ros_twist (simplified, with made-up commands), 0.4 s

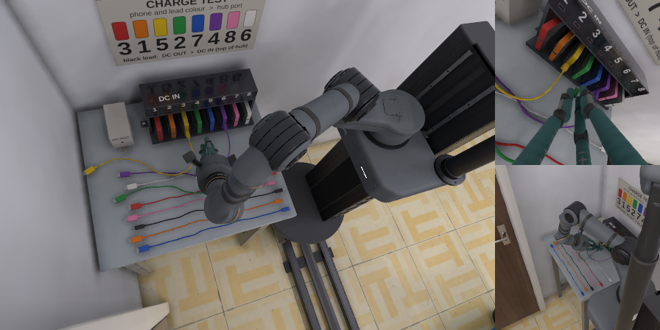R 522 -135 82, -11 -81 -58, -7 -57 82, 15. Base. Camera 678 267 960, -27 -32 -91, -94 30 17

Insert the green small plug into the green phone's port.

twist: {linear: {x: 0.009, y: -0.075, z: -0.037}, angular: {x: -0.01, y: 0.01, z: 0.30}}
gripper: {position: 0.000}
cmd_vel: {linear: {x: 0.000, y: 0.000}, angular: {z: 0.000}}
